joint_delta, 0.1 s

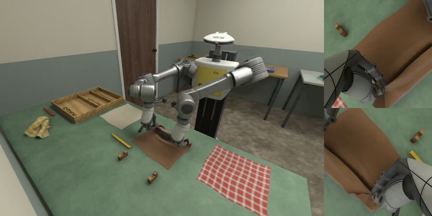R joints 73 35 -47 63 -110 101 -151, 670 -122 880, -57 -7 -82, 81 9 -57, 0, tips 19 49 132, 24 62 135, 6 61 135, -11 57 132. L joints 107 34 -111 78 119 -63 45, 686 77 882, -57 9 -82, -81 13 57, 0, tips 18 -48 133, 27 -60 135, 6 -56 135, -11 -53 132. Torso joints 605. Base. Camera 1235 318 1410, -72 -49 -50, -58 82 3

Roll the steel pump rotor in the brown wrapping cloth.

R500501499502498498501500t502522489i498484493m500493496r500500500 L501500499503498502502500t503475487i495517493m500508496r500500500 B500500500
